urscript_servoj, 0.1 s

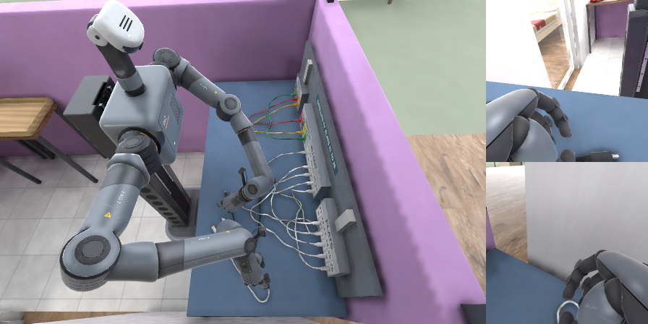R joints 91 111 -121 119 -135 55 -39, 444 -483 142, 40 11 -91, 9 -99 -8, 6, tips 17 31 108, 25 62 109, 6 44 75, -13 40 66. L joints 70 -8 -94 42 -60 80 101, 301 -180 40, -20 37 -91, 79 60 7, 6, tips 18 -31 108, 25 -62 109, 6 -44 75, -13 -40 67. Torso joints 756. Base. Camera 403 -569 984, -3 53 -85, 100 -1 -4
servoj([1.5879, 1.9344, -2.1072, 2.0695, -2.3606, 0.9623, -0.6764]) # right
rq_move(239) # right
set_thumb([0.017, 0.031, 0.108]) # right
set_index([0.025, 0.062, 0.109]) # right
set_middle([0.006, 0.044, 0.075]) # right
set_ring([-0.013, 0.040, 0.066]) # right
servoj([1.2228, -0.1350, -1.6414, 0.7339, -1.0519, 1.3966, 1.7548]) # left
rq_move(240) # left
set_thumb([0.018, -0.031, 0.108]) # left
set_index([0.025, -0.062, 0.109]) # left
set_middle([0.006, -0.044, 0.075]) # left
set_ring([-0.013, -0.040, 0.067]) # left
set_torso([0.756])
set_base([0.000, 0.000, 0.0000])

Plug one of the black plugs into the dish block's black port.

servoj([1.5882, 1.9343, -2.1070, 2.0703, -2.3607, 0.9635, -0.6761]) # right
rq_move(240) # right
set_thumb([0.017, 0.030, 0.108]) # right
set_index([0.025, 0.063, 0.109]) # right
set_middle([0.006, 0.044, 0.074]) # right
servoj([1.1848, -0.1005, -1.6641, 0.7682, -1.0700, 1.3670, 1.7415]) # left
set_thumb([0.018, -0.030, 0.108]) # left
set_base([0.000, 0.000, 0.0001])
